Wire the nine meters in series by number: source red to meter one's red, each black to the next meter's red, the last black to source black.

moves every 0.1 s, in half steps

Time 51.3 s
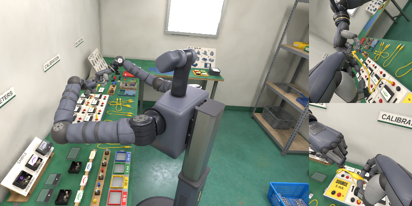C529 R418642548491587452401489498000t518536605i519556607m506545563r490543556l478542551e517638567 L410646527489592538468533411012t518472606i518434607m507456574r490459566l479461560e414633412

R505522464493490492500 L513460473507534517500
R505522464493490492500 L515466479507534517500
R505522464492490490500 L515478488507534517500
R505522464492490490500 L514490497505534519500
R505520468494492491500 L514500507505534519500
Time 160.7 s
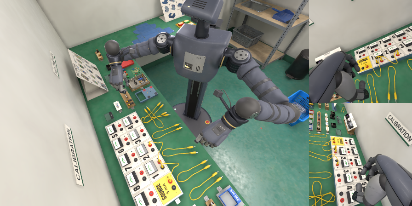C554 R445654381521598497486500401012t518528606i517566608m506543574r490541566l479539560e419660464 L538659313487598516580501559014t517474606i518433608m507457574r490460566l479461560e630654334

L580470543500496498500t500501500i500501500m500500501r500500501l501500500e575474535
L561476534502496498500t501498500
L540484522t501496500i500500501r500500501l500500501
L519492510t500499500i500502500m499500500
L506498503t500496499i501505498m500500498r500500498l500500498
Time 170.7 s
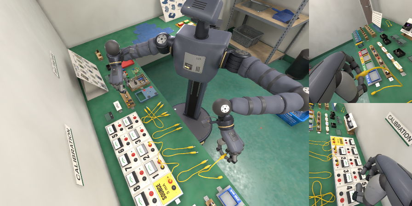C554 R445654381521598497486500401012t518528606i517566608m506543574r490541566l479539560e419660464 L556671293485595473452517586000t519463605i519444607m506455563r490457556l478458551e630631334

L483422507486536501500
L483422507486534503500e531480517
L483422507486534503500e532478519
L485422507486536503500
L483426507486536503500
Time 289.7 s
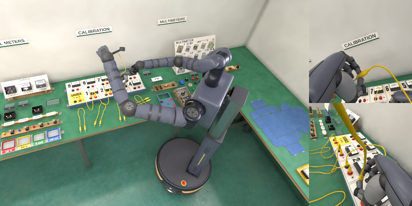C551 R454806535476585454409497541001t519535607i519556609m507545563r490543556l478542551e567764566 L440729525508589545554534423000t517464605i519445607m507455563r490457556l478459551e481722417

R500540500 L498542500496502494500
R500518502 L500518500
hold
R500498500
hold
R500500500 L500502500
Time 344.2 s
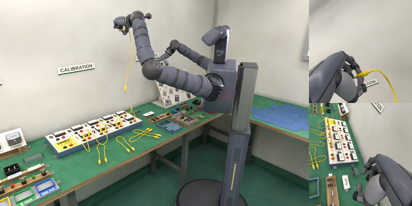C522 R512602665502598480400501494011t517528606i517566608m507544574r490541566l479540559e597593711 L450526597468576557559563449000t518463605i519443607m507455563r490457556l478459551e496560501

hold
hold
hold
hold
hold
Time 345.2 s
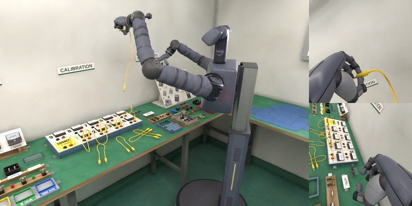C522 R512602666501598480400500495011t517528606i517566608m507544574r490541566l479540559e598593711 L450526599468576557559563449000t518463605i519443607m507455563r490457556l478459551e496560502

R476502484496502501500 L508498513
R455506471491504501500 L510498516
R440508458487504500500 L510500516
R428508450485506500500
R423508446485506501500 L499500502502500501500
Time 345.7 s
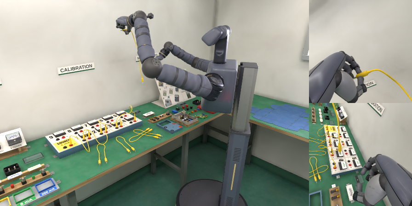C522 R500604657501596471400500498011t517528606i517566608m507544574r490541566l479540559e584596708 L452526602468576557559563449000t518463605i519443607m507455563r490457556l478459551e496559504

R423510444485506501500
R425510445485506501500
R425510447485506501500
R424510448485506501500
R428508450485506501500e440508464
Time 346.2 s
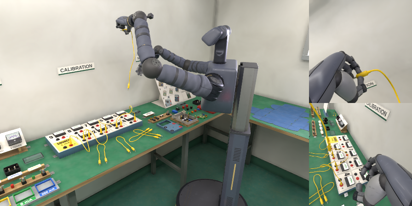C522 R477606641499590457400500504011t517528606i517566608m507544574r490541566l479540559e565599700 L452526602468575558559564450000t518463605i519443607m507455563r490457556l478459551e496559504

R434508451485506501500e450504467
R449506463489506501500
R467504477493504502500
R487500489
R497500497
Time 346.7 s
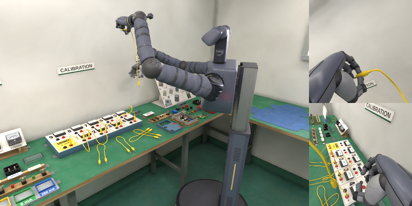C522 R467607633497587450400500507011t517528606i517566608m507544574r490541566l479540559e556600694 L452526602468575558559564450000t518463605i519443607m507455563r490457556l478459551e496559504

hold
hold
L501500498
hold
hold
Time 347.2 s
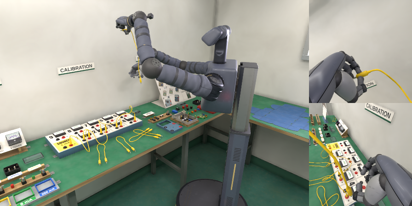C522 R467608633496587450400500507011t517528606i517566608m507544574r490541566l479540559e556600694 L452526602468575558559564450000t518463605i519443607m507455563r490457556l478459551e496559503

Li505519485
hold
hold
hold
hold
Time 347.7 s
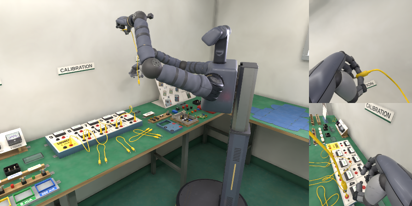C522 R467608633496587450400500507011t517528606i517566608m507544574r490541566l479540559e556600694 L452526602468575558559564450000t518463605i519443607m507455563r490457556l478459551e496559503

hold
hold
hold
hold
hold
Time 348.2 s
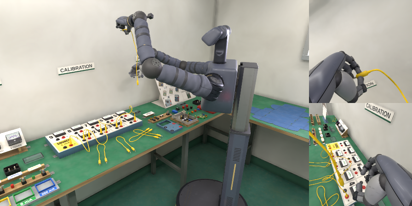C522 R467608633496587450400500507011t517528606i517566608m507544574r490541566l479540559e556600694 L452526602468575558559564450000t518463605i519443607m507455563r490457556l478459551e496559503

hold
hold
hold
hold
hold
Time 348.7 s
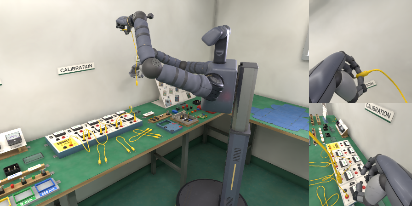C522 R467608633496587450400500507011t517528606i517566608m507544574r490541566l479540559e556600694 L452526602468575558559564450000t518463605i519443607m507455563r490457556l478459551e496559503

hold
hold
hold
hold
hold
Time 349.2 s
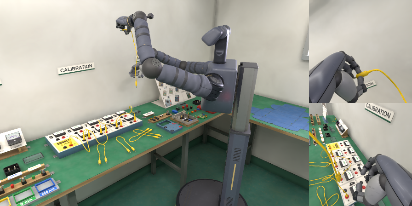C522 R467608633496587450400500507011t517528606i517566608m507544574r490541566l479540559e556600694 L452526602468575558559564450000t518463605i519443607m507455563r490457556l478459551e496559503

hold
hold
hold
hold
hold
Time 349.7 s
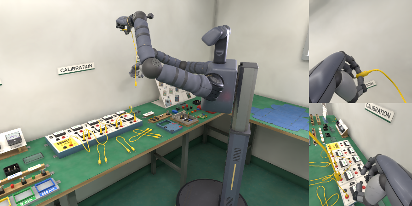C522 R467608633496587450400500507011t517528606i517566608m507544574r490541566l479540559e556600694 L452526602468575558559564450000t518463605i519443607m507455563r490457556l478459551e496559503

hold
hold
hold
hold
hold
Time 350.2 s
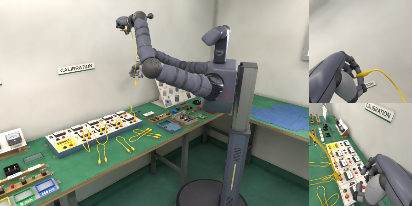C522 R467608633496587450400500507011t517528606i517566608m507544574r490541566l479540559e556600694 L452526602468575558559564450000t518463605i519443607m507455563r490457556l478459551e496559503

hold
hold
hold
hold
hold
hold
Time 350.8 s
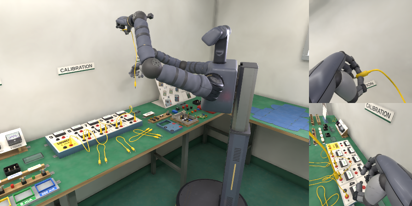C522 R467608633496587450400500507011t517528606i517566608m507544574r490541566l479540559e556600694 L452526602468575558559564450000t518463605i519443607m507455563r490457556l478459551e496559503

hold
hold
hold
Lt501484491
hold
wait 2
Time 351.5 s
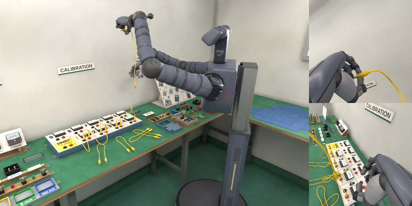C522 R467608633496587450400500507011t517528606i517566608m507544574r490541566l479540559e556600694 L452526602468575558559564450000t518463605i519443607m507455563r490457556l478459551e496559503

hold
hold
R499504489
R500508475
R499514458
R498516447499500502500
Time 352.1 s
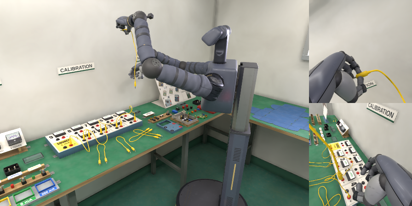C522 R467609629496587450400500507011t517528606i517566608m507544574r490541566l479540559e554601692 L452526602468575558559564450000t518463605i519443607m507455563r490457556l478459551e496559503

R498516447
R498512453
R498508461
R498504472
R500502481
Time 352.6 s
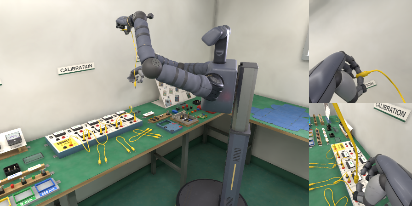C522 R466612617496586450400499507011t517528606i517566608m507544574r490541566l479540559e550603688 L452526602468575558559564450000t518463605i519443607m507455563r490457556l478459551e496559503

R500500487
R500500494
hold
hold
R501500496
R500500494t500504500i500496500
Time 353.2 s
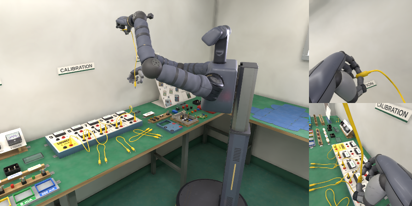C522 R466612615496586450400499507011t517529606i517566608m507544574r490541566l479540559e549603687 L452526602468575558559564450000t518463605i519443607m507455563r490457556l478459551e496559503

Rt501505500i501495500
Ri501495500
Ri500495500
Rt500501500i501495500
Rt500501500i501495500
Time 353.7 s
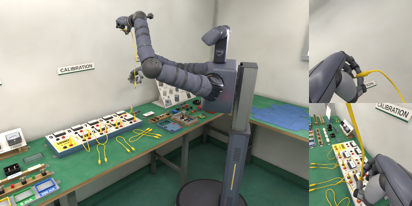C522 R466612615496587450400499507003t518533607i518559608m507544574r490541566l479540559e549603687 L452526602468575558559564450000t518463605i519443607m507455563r490457556l478459551e496559503

Ri500499500
Rt501507496i501493496m500500499r500500499l500500499
Rt502515491i503486490m500500497r500500497l500500497
Rt503521486i505480485
Rt502520488m500500497r500500497
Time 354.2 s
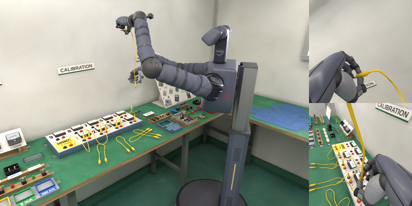C522 R466612615496587450400499507001t519535606i518557608m507544571r490540563l479540557e549603687 L452526602468575558559564450000t518463605i519443607m507455563r490457556l478459551e496559503

Rt502521487i505479485m500500497r500500497l501501498
Rm500500497l501501498
Rt502521486m500500497r500500497l501501498
Rm500500497r499500497l500500498
R500502500 L500502500
R496512499m500500497r500501497l500500498 L496512499499500497500
R488526498 L490528499497502495500
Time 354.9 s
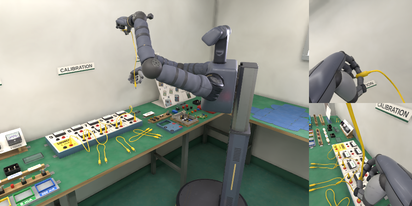C522 R466613615496586450400499507000t519535606i518557608m507544566r490541558l479540553e549603687 L452527602468576557559563449000t518463605i519443607m507455563r490457556l478459551e496560503

R478546495501500503500 L480552498496504492500
R473562493m500501498r499501499l500501499 L470570495495504490500
R468572494501500503500e497528489 L464584493494504487500
R468576494 L466588493494506487500
R477576495i505478484r500501499 L475588494492506487500e494536486
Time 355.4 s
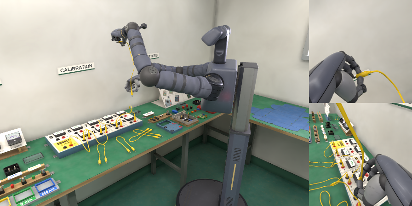C522 R458629613494587451400497506001t519535606i518557608m507545563r490542556l478542552e548610683 L445546601478581555562555444000t518463605i519443607m507455563r490457556l478459551e493569501

R486576498499500502500 L482586496492506487500
R492576499 L490584499492506487500
R496578499 L496586501492506487500
R498578499 L496586501492504487500
R498576499 L494584498492506485500
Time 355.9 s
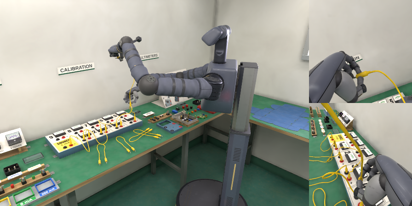C522 R456650613494587451400497506001t519535606i519557609m507545563r490543556l478542551e550621680 L442569600491587549565543437000t518463605i519443607m507455563r490457556l478459551e492579498

R498572499 L496580499492506485500e500528494
R497568501e507524492 L496574499494504487500e499524496
R500552500 L497556501494504492500e498518499
R500532500 L499536502497504495500
R502518501 L500518500499502497500
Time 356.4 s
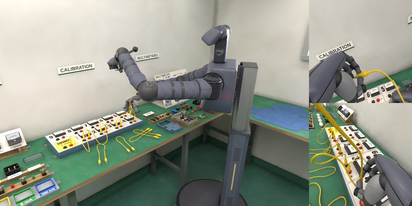C522 R455666613494587451400496506001t519535607i519557609m507545563r490543556l478542551e551627678 L442587600502589545566533432000t518463605i519443607m507455563r490457556l478459551e492585498

Rt502523485i505477483r500501500l500500499
R500498500
hold
hold
hold
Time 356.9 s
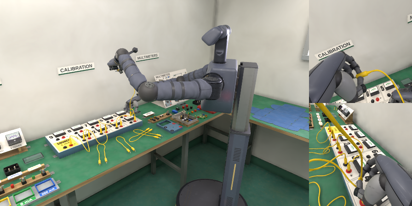C522 R455666613494587451400496506001t519535607i519557609m507545563r490543556l478542551e552627678 L442587600502589545566532432000t518463605i519443607m507455563r490457556l478459551e492585498

hold
R500510500 L500512500
R500522500 L499524502
R500530500 L499540502
R498532499 L499548502
R500526500 L500544500
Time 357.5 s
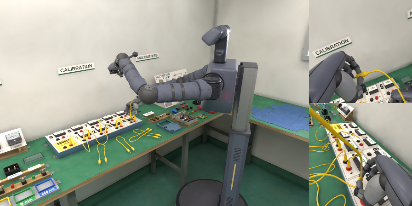C522 R455671613494587451400496506001t519535607i519557609m507545563r490543556l478542551e552629677 L442593600502590544566532432000t518463605i519443607m507455563r490457556l478459551e492589497

R500516500 L500530500500498500500
L500516500
hold
hold
hold
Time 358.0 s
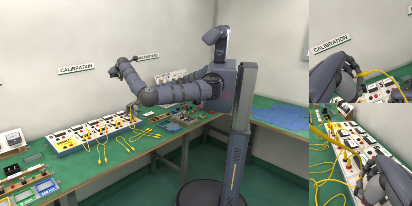C522 R455674613494587451400496506001t519535607i519557609m507545563r490543556l478542551e552630676 L441599600502589545567532433000t518463605i519443607m507455563r490457556l478459551e492591496

hold
hold
hold
hold
hold
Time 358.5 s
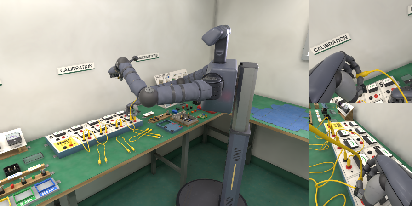C522 R455674613494587451400496506001t519535607i519557609m507545563r490543556l478542551e552630676 L441599600502590545567532433000t518463605i519443607m507455563r490457556l478459551e492591496

R500502500
R502506501
R502508501
R499506502
R500506500
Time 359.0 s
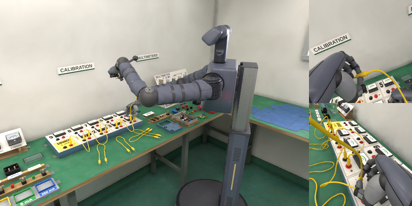C522 R455675613494587451400496506001t519535607i519557609m507545563r490543556l478542551e552631676 L441599600502590545567532433000t518463605i519443607m507455563r490457556l478459551e492591496

R500508500
R500508500
R502506501
R502508501
R500510500
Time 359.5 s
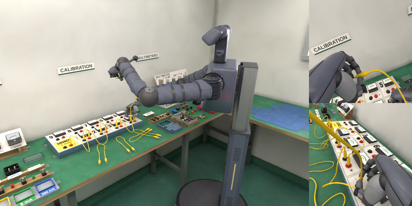C522 R455676613493587451400496506001t519535607i519557609m507545563r490543556l478542551e552631676 L442599600502590545567532433000t518463605i519443607m507455563r490457556l478459551e492591496

hold
R500508500
R502508501
R502508501
R500508500
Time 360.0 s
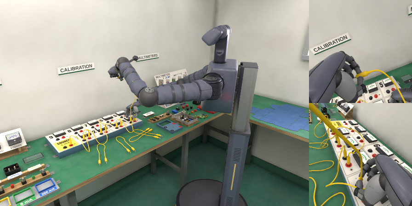C522 R455677613493587451400496506001t519535607i519557609m507545563r490543556l478542551e553632676 L442599600502590545567532433000t518463605i519443607m507455563r490457556l478459551e492591496

R500510500501500498500 Lt503483492i505519485
hold
R502510501
hold
hold
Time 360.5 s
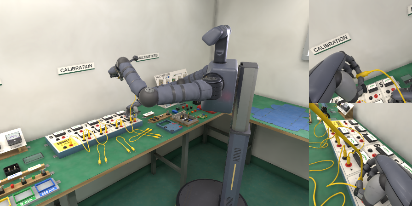C522 R455677613494587451400496506001t519535607i519557609m507545563r490543556l478542551e552632675 L442599600502590545567532433000t518464605i519444607m507455563r490457556l478459551e492591496

hold
R502514501
R502518501
R502520501
R502520501
R503522499
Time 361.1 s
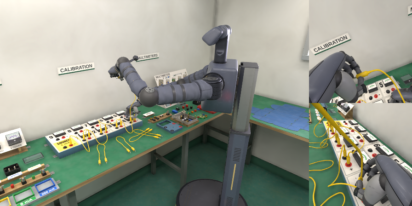C522 R455678613493587451400496506001t519535607i519557609m507545563r490543556l478542551e552632675 L442599600501589545567532433000t518464605i519444607m507455563r490457556l478459551e492591496

R503522499
R501520498
R501514498
R502514501
R502514501
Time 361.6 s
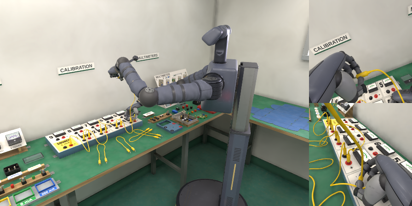C522 R455680613494587451400496506001t519535607i519557609m507545563r490543556l478542551e553633674 L442599600502590545567532433000t518464605i519444607m507455563r490457556l478459551e492591496

R502516501
R502518501
R502520501
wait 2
R502516501
R502512501t501519493i503481491m500500501r500499501l500500501
R502508501t500501509i499501509m500499505r500500503l501498503
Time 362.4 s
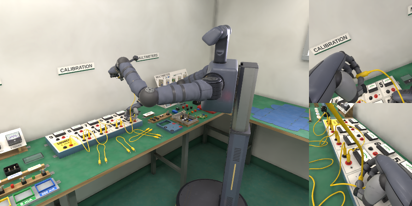C522 R455680613493587451400496506001t519535607i519557609m507545563r490543556l478542551e553633674 L442599600502590545567532433000t518464605i519444607m507455563r490457556l478459551e492591496

R503506499t498478517i497525516m499499509r500498508l501498505
R501508498t497469516i497533514m499501508r500498508l501498507
R497500497t496465508i497532506m500500506r500498506
R498494499t495471501i499516501m500500504r500499503
R502494501t496480498i500505500l500500502
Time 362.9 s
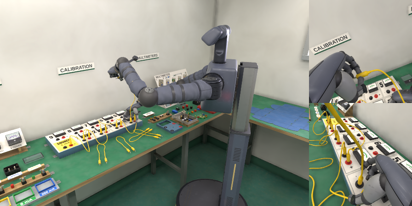C522 R455680613494587451400497506053t516500624i515591625m506544573r490540565l479539558e553633674 L441599600502590545567532433000t518464605i519444607m507455563r490457556l478459551e492591496

R501490509t498495499r500500501
R503484518t501507500i500499500
R502468526503496503500t502511501
R502450532506490506500t501508501
R503428530509482511500 Lt502482490
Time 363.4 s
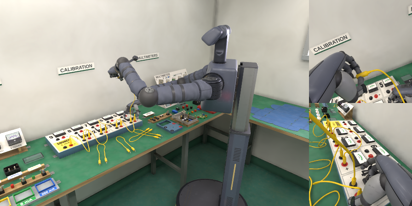C522 R456674618494588453400495503052t515501624i515592625m506544575r490540566l478539560e554629679 L441599600502590545567532433000t518464605i519444607m507455563r490457556l478459551e492591496

R503414524512476514500
R501412517513474517500
R500418513512476516500
R501436509511480512500
R501454504510484509500
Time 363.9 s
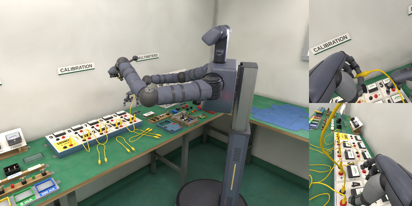C522 R456653623490592461403482481050t515502625i515592625m506544575r490540566l478539560e554620685 L441599600502590545567532433000t518464605i519444607m507455563r490457556l478459551e492591496

R502468501508488509500e495478509
R500476500506488508500
R501478498504490506500
R501478498504490506500
R503478499506490506500
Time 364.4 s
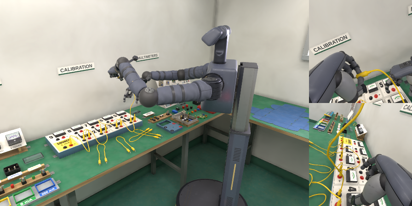C522 R456646623488593465407477471050t515502625i515592625m506544575r490540566l478539560e553616687 L441599600502590545567532433000t518464605i519444607m507455563r490457556l478459551e492592496

R502478501506490506500
R500478500504490506500
R500478500504488508500
R501478498506488508500
R501478498506490506500t500501499i500497497
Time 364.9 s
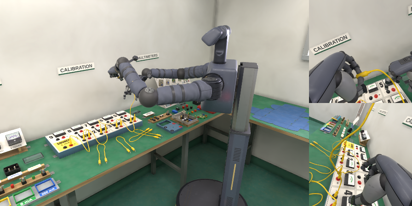C522 R456640623485594469413473459050t515502625i515592625m506544575r490540566l478539560e553613687 L441599600502590545567532433000t518464605i519444607m507455563r490457556l478459551e492592496

R504476499506488506500t501506495i501488484
R512472502508486509500t501510487i501488482 L502500501
R525466502510482514500t501511483i501490486 L505504504501502498500
R535460503512478514500t500509486i501490495 L510508507499504496500
R545456504514474515500t501511493i501489500 L518512510498506493500
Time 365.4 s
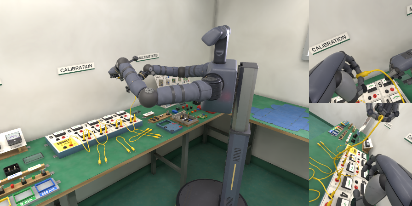C522 R460632624480595475423469445029t516515609i516575608m506544575r490540566l478539560e555610690 L442600601504590544566531432000t518464605i519444607m507455563r490457556l478459551e492592496

R549454503515472518500t501510498i501493500 L523516514499508491500
R551454504515470519500t501510500i501495500 L525520514499508489500
R551454506515470518500t499500500i500498499m500500499 L526522517497510489500e496502511
R551452506515472518500t500505498i502491496m500500497r500500498l501500498 L528522517497510491500
R549454503515472518500t500500499i500499500m500499500r500499500l501500500 L528520517497510491500
